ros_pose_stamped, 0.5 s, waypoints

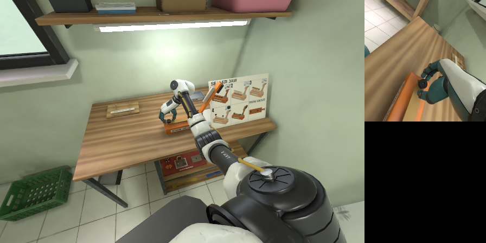R 561 -293 884, 0 -1 -100, 34 94 0, 32, tips 15 23 124, 24 70 125, 6 70 125, -10 41 58, -22 41 52. Base. Head -34 45. Camera 77 -50 1449, 56 -39 -73, -56 -83 2
pose: {position: {x: 0.5614, y: -0.2929, z: 0.8840}, orientation: {x: 0.171, y: 0.985, z: -0.002, w: 0.001}}
gripper: {position: 0.0315}
thumb: {thumb_x: 0.0154, thumb_y: 0.0232, thumb_z: 0.1242}
index: {index_x: 0.0240, index_y: 0.0698, index_z: 0.1251}
middle: {middle_x: 0.0064, middle_y: 0.0697, middle_z: 0.1252}
ring: {ring_x: -0.0103, ring_y: 0.0414, ring_z: 0.0580}
little: {little_x: -0.0221, little_y: 0.0408, little_z: 0.0522}
base: {forward: 0.0000, left: 0.0000, turn_left: 0.000}
head: {pan: -0.595, tilt: 0.787}

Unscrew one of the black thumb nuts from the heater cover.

pose: {position: {x: 0.5609, y: -0.2919, z: 0.8839}, orientation: {x: 0.661, y: 0.750, z: -0.003, w: -0.003}}
gripper: {position: 0.0330}
thumb: {thumb_x: 0.0155, thumb_y: 0.0221, thumb_z: 0.1243}
index: {index_x: 0.0240, index_y: 0.0708, index_z: 0.1252}
middle: {middle_x: 0.0064, middle_y: 0.0705, middle_z: 0.1252}
ring: {ring_x: -0.0103, ring_y: 0.0419, ring_z: 0.0645}
little: {little_x: -0.0208, little_y: 0.0390, little_z: 0.0584}
head: {pan: -0.592, tilt: 0.788}
